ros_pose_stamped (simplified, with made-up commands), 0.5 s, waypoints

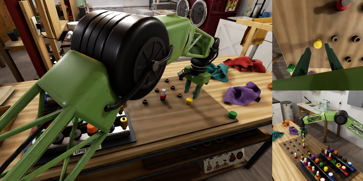R 1084 -219 928, -2 0 -100, 51 86 0, 44. Base. Camera 459 -259 1367, 71 40 -59, 49 -87 0
pose: {position: {x: 1.0838, y: -0.2188, z: 0.9281}, orientation: {x: -0.264, y: -0.964, z: 0.000, w: 0.009}}
gripper: {position: 0.0439}
base: {forward: 0.0000, left: 0.0000, turn_left: 0.000}

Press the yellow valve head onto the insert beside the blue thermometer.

pose: {position: {x: 1.0849, y: -0.2196, z: 0.9132}, orientation: {x: -0.268, y: -0.963, z: -0.001, w: 0.001}}
base: {forward: 0.0004, left: -0.0003, turn_left: 0.000}
